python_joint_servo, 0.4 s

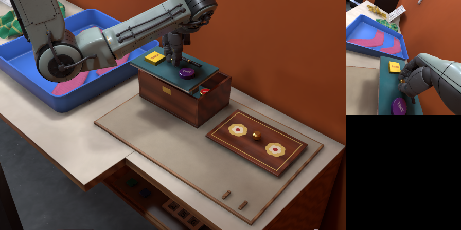R joints 11 1 107 39 -103 -76, 467 56 187, -1 2 -100, 25 97 1, 7, tips 19 43 148, 31 68 150, 9 70 149, -14 51 68. Torso joints 834. Camera -92 -892 891, 39 67 -64, 86 -51 0
arm.servo_j([0.187, 0.025, 1.866, 0.679, -1.794, -1.318])
arm.gripper.move(0.007)
arm.move_thumb(0.019, 0.043, 0.148)
arm.move_index(0.031, 0.068, 0.150)
arm.move_middle(0.009, 0.070, 0.149)
arm.move_ring(-0.014, 0.051, 0.068)
torso.move(0.834)

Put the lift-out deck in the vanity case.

arm.servo_j([0.145, 0.095, 1.694, 0.669, -1.667, -1.336])
arm.gripper.move(0.000)
arm.move_thumb(0.022, 0.066, 0.139)
arm.move_index(0.028, 0.056, 0.145)
arm.move_middle(0.008, 0.059, 0.144)
arm.move_ring(-0.013, 0.051, 0.067)
